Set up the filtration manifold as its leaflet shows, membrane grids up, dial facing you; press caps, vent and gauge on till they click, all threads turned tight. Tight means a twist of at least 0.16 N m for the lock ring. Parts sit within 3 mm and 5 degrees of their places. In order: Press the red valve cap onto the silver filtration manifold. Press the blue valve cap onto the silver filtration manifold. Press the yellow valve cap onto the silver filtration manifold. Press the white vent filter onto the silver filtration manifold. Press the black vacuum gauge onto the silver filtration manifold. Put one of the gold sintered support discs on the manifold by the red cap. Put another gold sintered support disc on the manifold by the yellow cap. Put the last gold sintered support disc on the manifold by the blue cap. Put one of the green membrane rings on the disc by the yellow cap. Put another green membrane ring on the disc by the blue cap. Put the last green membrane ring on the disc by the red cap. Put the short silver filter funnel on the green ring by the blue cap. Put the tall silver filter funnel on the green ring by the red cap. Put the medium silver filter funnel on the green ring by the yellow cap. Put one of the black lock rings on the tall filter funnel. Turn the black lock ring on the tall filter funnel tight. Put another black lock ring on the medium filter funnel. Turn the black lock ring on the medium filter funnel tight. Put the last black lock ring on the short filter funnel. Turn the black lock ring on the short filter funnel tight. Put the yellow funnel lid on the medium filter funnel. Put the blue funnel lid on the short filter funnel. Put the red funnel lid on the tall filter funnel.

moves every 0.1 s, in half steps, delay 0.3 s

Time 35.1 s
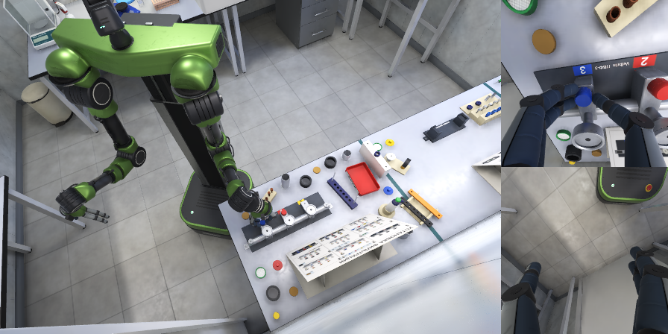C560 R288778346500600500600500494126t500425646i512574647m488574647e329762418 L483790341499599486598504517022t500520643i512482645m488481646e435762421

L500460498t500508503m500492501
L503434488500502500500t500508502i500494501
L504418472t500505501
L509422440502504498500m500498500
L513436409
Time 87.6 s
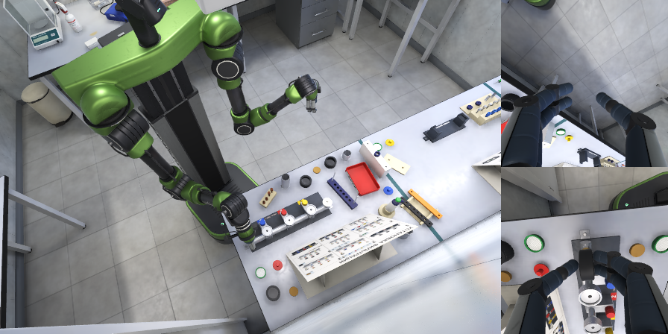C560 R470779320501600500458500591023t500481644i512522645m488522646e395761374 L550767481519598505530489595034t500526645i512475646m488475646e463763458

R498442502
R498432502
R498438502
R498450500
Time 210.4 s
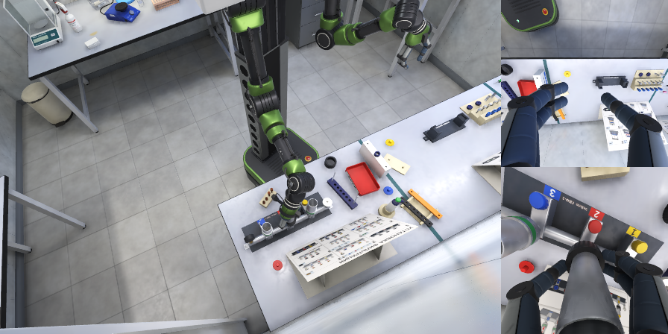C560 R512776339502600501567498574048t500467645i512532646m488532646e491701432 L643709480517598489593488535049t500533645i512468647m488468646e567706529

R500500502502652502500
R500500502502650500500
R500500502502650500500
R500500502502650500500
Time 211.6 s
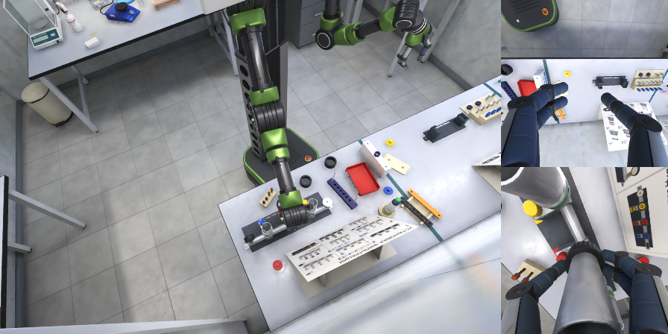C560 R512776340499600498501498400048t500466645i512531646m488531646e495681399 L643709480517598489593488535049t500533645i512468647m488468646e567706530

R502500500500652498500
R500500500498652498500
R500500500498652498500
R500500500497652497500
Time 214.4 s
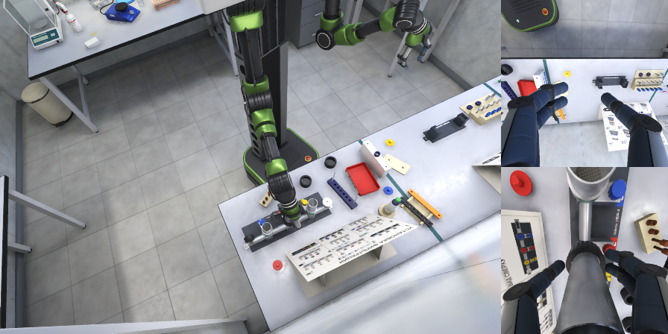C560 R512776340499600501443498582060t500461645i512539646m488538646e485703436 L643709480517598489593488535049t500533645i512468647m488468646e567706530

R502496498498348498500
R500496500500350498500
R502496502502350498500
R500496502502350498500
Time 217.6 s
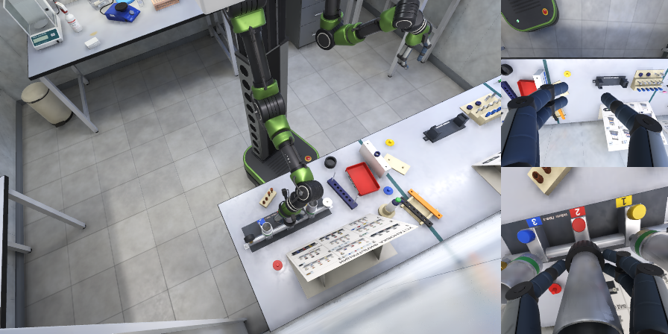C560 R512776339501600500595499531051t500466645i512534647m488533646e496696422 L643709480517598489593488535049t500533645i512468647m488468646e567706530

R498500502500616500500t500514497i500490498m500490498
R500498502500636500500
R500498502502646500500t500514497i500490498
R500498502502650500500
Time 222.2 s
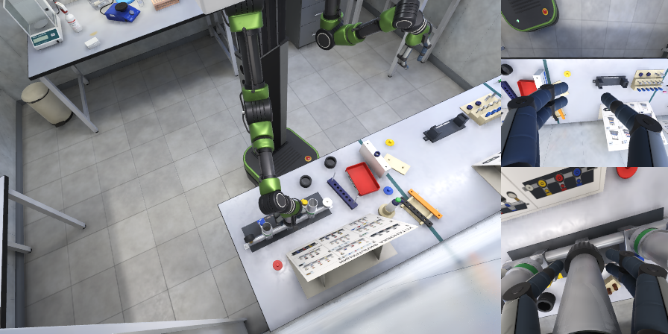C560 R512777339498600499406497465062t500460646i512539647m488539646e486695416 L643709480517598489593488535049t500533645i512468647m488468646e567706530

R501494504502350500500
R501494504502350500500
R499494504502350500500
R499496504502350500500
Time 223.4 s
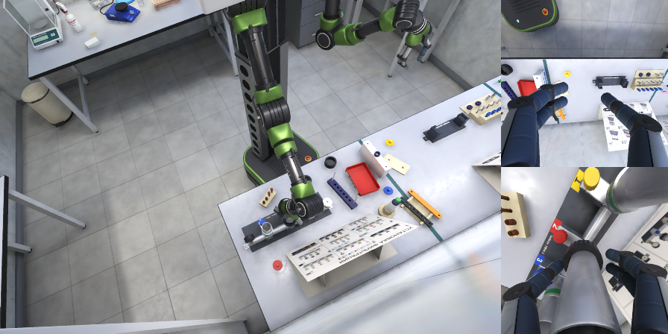C560 R512777339502600499593497463062t500460646i512539647m488539646e499688409 L643709480517598489593488535049t500533645i512468647m488468646e567706530

hold
hold
hold
hold
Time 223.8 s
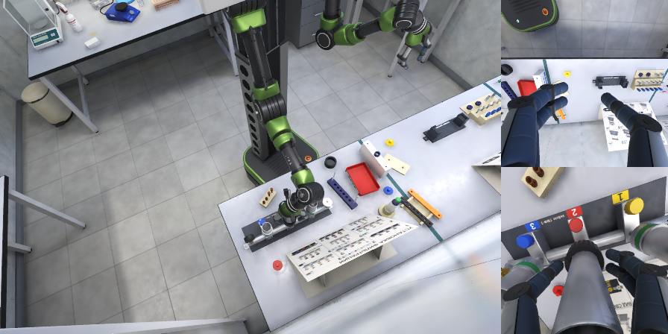C560 R512776339501600500597499526062t500460646i512539647m488539646e497696421 L643709480517598489593488535049t500533645i512468647m488468646e567706530

Rt500503500i500497500m500497500
R500498502498502498500t500505500i500495500m500495500
hold
Rt500505500i500495500m500495500
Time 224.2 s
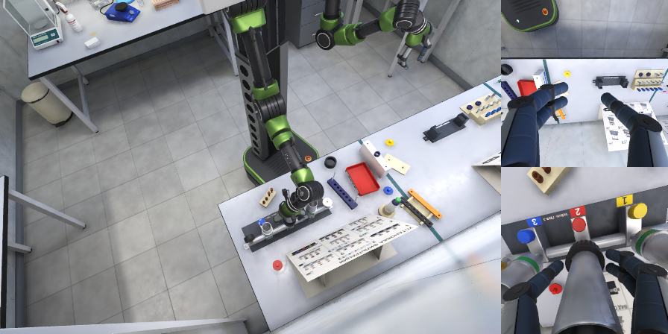C560 R512776339500600500595500531062t500460646i512539647m488539646e496696422 L643709480517598489593488535049t500533645i512468647m488468646e567706530

R498500502500502500500t500505500i500495500m500495500
R498500502500506500500t500502500i500495500m500495500
R498498502500524500500t500500499i500500499m500495500
R500498502500550500500t500505499i500496500m500497500
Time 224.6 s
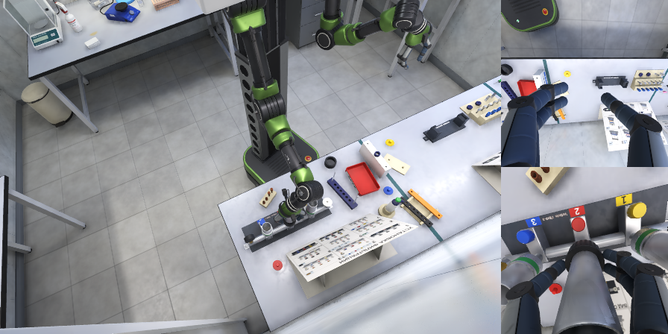C560 R512776339501600500595499530053t500465646i512535647m488535646e496696422 L643709480517598489593488535049t500533645i512468647m488468646e567706530

R500500502500586500500t500511498i500493499m500494499
R498500502500616500500t500516496i500489498m500491498
R499498504500636500500
R499498504502646500500t500515497m500491498
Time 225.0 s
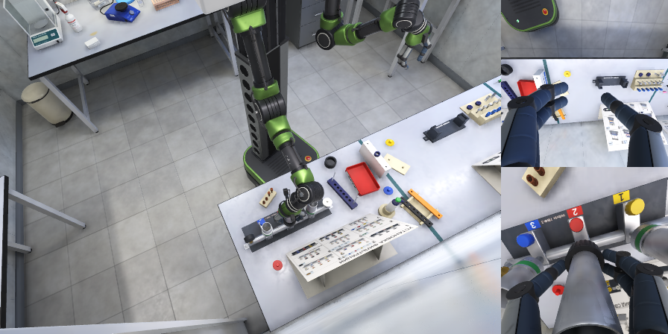C560 R512776339501600499598499521051t500465645i512534647m488532647e497695420 L643709480517598489593488535049t500533645i512468647m488468646e567706530

R501498504502650500500i500489498
R501498504502652500500i500490498
R501498504502652500500
R502498502502652498500
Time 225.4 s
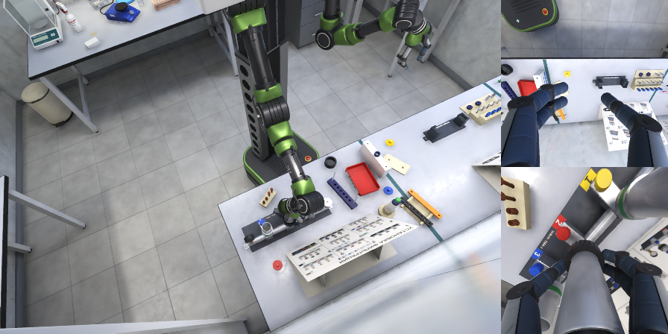C560 R511777339501600498590498457048t500467645i512532646m488531646e499688408 L643709480517598489593488535049t500533645i512468647m488468646e567706530

R502498502500652498500
R504498501500652498500
R504498501500652498500
R504498501500652498500
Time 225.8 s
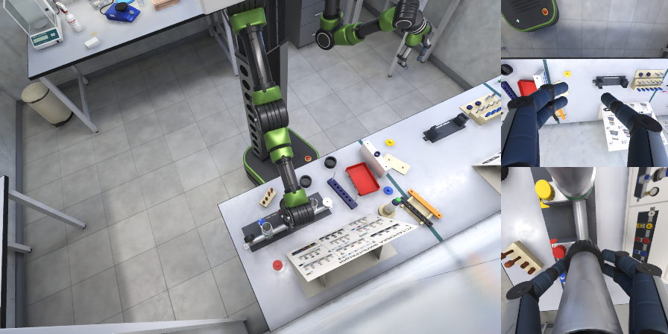C560 R511777340499600498532498405048t500466645i512532646m488531646e497680398 L643709480517598489593488535049t500533645i512468647m488468646e567706530

R504498499498652498500
R504498499498652498500
R504498499497652497500
R503496497497652497500
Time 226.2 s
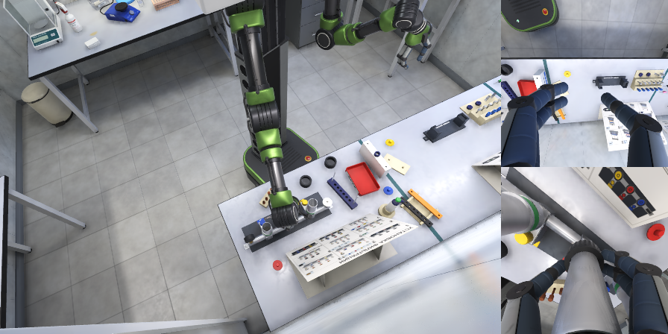C560 R511777340498600499454498411048t500466645i512532646m488531646e491685402 L643709480517598489593488535049t500533645i512468647m488468646e567706530

R503498497497652497500
R503498497497652497500
R501498496496652499500
R501498496496650499500
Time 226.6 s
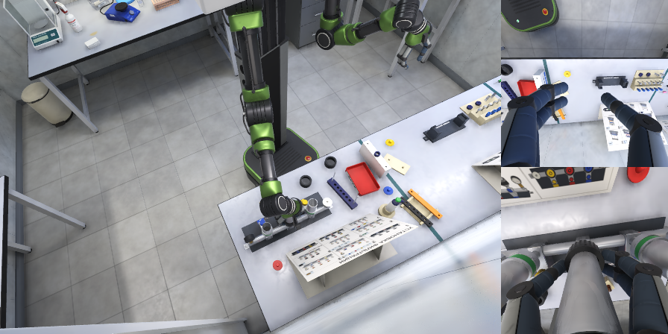C560 R512777340497600501404498472048t500466645i512532646m488531646e486695417 L643709480517598489593488535049t500533645i512468647m488468646e567706529

R499496496496644499500
R499496496494636499500
R499496496494606499500
R499496496494568499500
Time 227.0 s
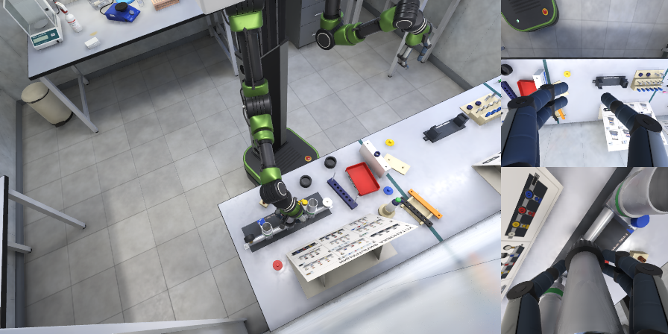C560 R512777340498600503413497550048t500467645i512533646m488531646e485701430 L643709480517598489593488535049t500533645i512468647m488468646e567706529

hold
hold
hold
hold
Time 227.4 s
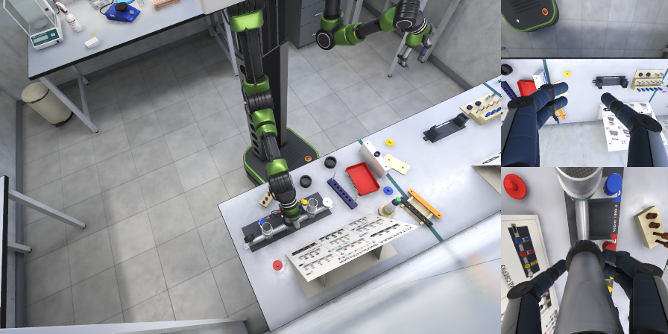C560 R512777340500600502458498591048t500467645i512533646m488532646e486703437 L644709480517598489593488535049t500533645i512468647m488468646e567706530

R500498502500500500500
hold
hold
hold
R498498502
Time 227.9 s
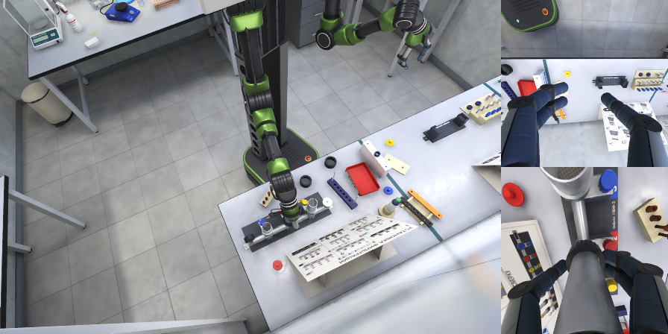C560 R512777339501600501464499593048t500468645i512534646m488532646e486703438 L643709480517598489593488535049t500533645i512468647m488468646e567706530

Rt500507499i500493499m500494499
R496498499t500501500i500499500m500499500
R496496499498498502500t500499500i500501500m500501500
Rt500498500i500503500m500503500
R498498500498488502500t500496500i500504500m500504500
R498498500500466502500t500494500i500505500m500505500
R500500502500436500500
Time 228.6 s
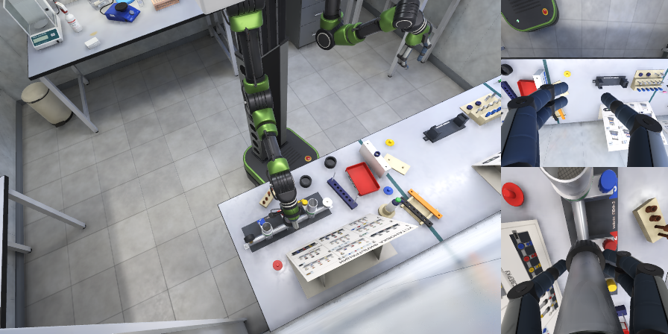C560 R512777339501600501463499593050t500467646i512535647m488534646e486703437 L643709480517598489593488535049t500533645i512468647m488468646e567706530

R499498504502404500500i500501500
R499498504500380500500m500501500
R500498502500364498500
R500496498498356498500
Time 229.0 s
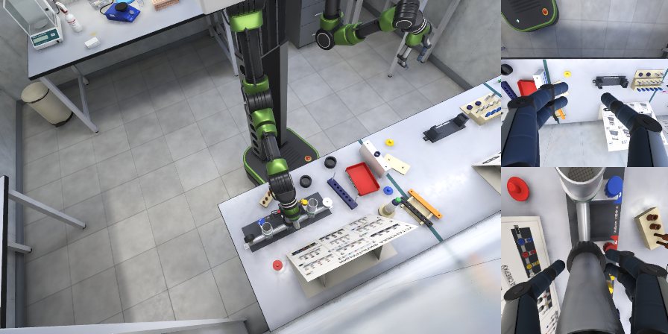C560 R512777339499600501451499587060t500461646i512539647m488538646e485703437 L643709480517598489593488535049t500533645i512468647m488468646e567706530

R500496498498352498500
R502496500498350498500
R500496500500350498500
R502496502502350498500
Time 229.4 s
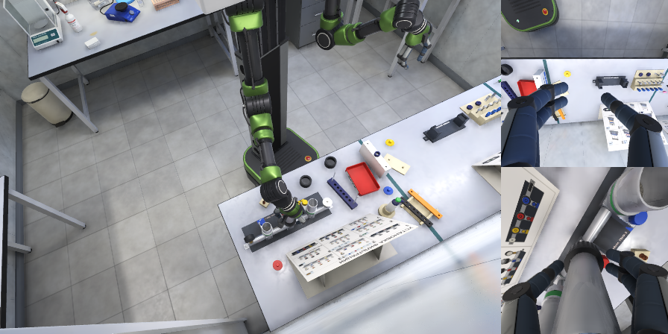C560 R512777340498600501408497538062t500460645i512539647m488539646e485701429 L643709480517598489593488535049t500533645i512468647m488468646e567706530

R500496502502350498500
R501496504502352498500
R499496504502352498500
R501496504502352500500
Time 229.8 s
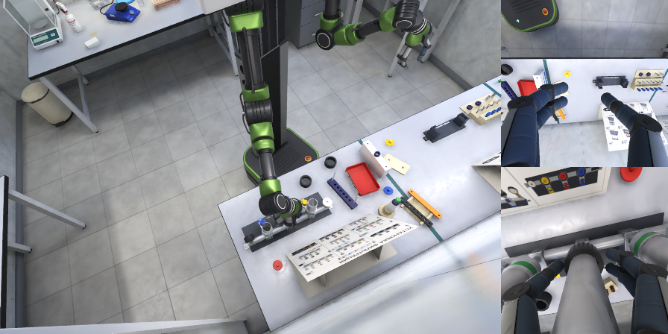C560 R512777339498600499408497460062t500460645i512539647m488539646e486694415 L643709480517598489593488535049t500533645i512468647m488468646e567706530

R499496504502352500500
R501494504502352500500
R499494504502350500500
R501494504502350500500
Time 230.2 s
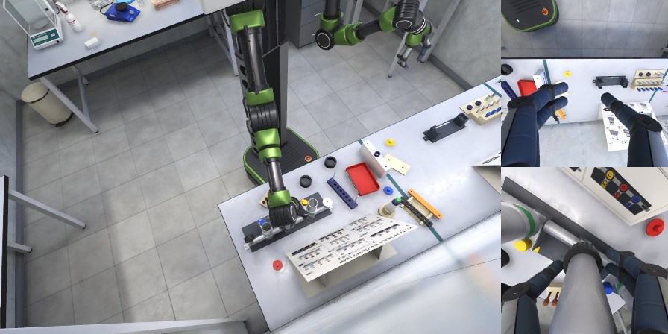C560 R511777339499600498464498407062t500460645i512539647m488539646e491685401 L643709480517598489593488535049t500533645i512468647m488468646e567706530

R499496504502350502500
R499498504502352502500
R499498504500352502500
R499496504500352502500
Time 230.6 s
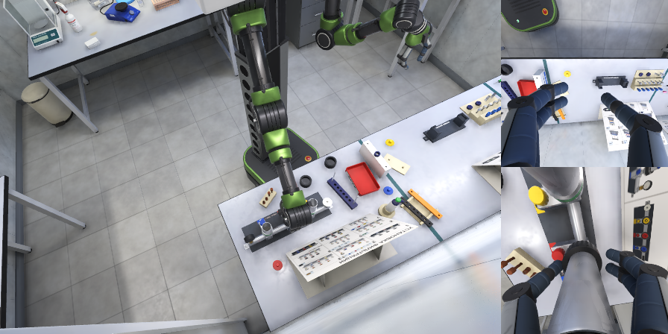C560 R512777339501600498542498409062t500460645i512539647m488539646e498681398 L643709480517598489593488535049t500533645i512468647m488468646e567706530

R497496503500352502500
R497496503499368504500
R497496503499408504500
hold
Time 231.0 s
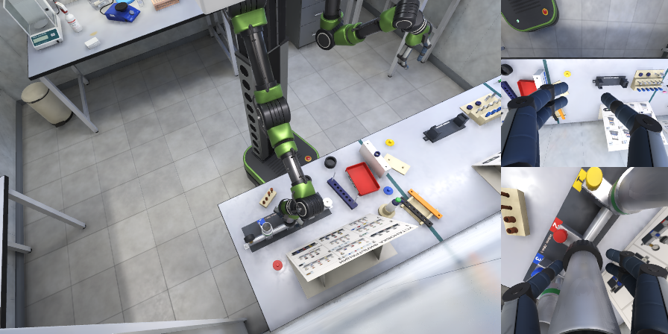C560 R512777339502600499594498466062t500460645i512539647m488539646e499688409 L643709480517598489593488535049t500533645i512468647m488468646e567706530

hold
hold
hold
hold
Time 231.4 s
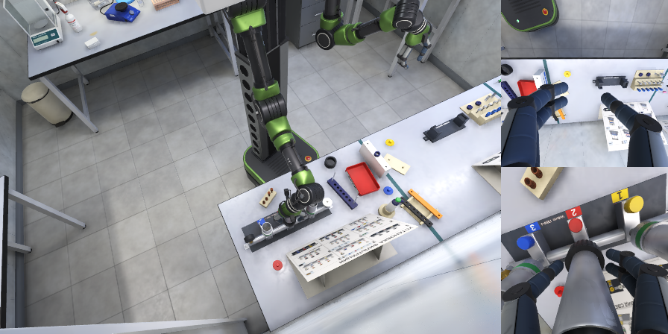C560 R512777339501600500597499523062t500460645i512539647m488539646e497695420 L643709480517598489593488535049t500533645i512468647m488468646e567706530

hold
hold
R499498504
hold
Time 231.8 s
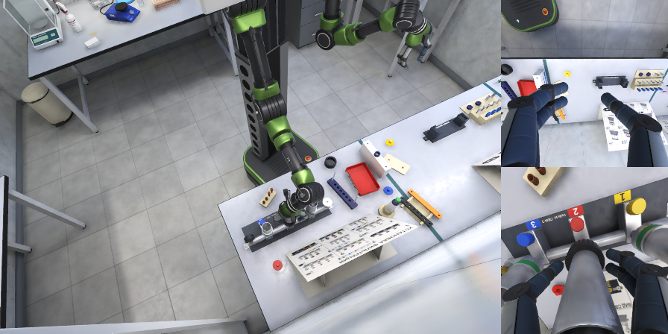C560 R512777339501600500597499525062t500460645i512539647m488539646e497695420 L643709480517598489593488535049t500533645i512468647m488468646e567706530

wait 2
Rt500505500i500495500m500495500
hold
Rt500505500i500495500m500495500
Rt500505500i500495500m500495500
Rt500505500i500495500m500495500
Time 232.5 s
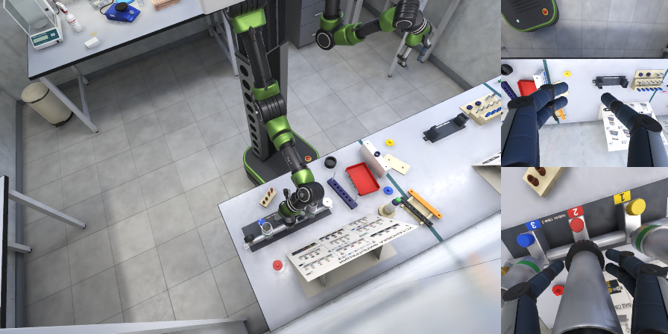C560 R512777339501600500597499525058t500462646i512537647m488537646e497696420 L643709480517598489593488535049t500533645i512468647m488468646e567706530

R500500502500506500500t500499500i500499500m500495500
R499498504500524500500t500503500i500498500m500498500
R499500504500548500500t500508498i500494499m500495499
R499500504500584498500t500514497i500490498m500492498
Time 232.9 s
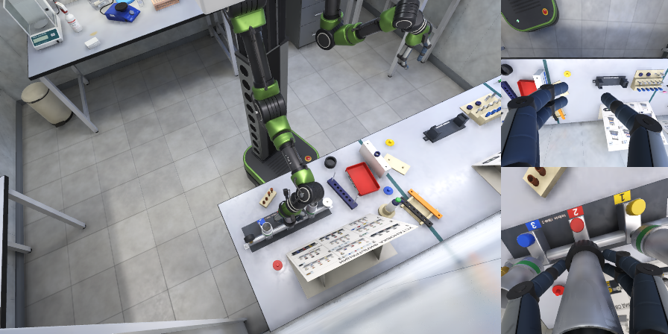C560 R512777339501600500597499525050t500466646i512534647m488533647e497696420 L643709480517598489593488535049t500533645i512468647m488468646e567706530

R500500502500612498500t500515496i500490498m500491498
R500498502500632500500t500515497i500490498m500490498
R500498502500640500500
R502498502502644500500t500514497
